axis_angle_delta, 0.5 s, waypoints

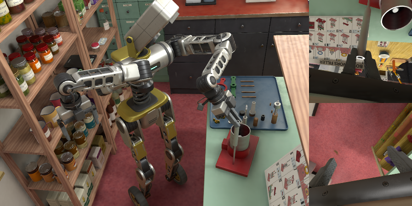R 282 -436 1271, 0 0 -100, 0 100 0, 110. L 583 73 1173, 55 28 -79, -45 89 0, 17. Base. Camera 1108 -613 2031, -65 39 -65, 60 79 -11

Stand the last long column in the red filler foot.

right position: 0.0 0.0 0.0
left position: -0.1 0.0 -9.0; rotation: -0.68 0.74 -0.02 0.1; gripper: 0.9
base: 0.0 0.0 0.0
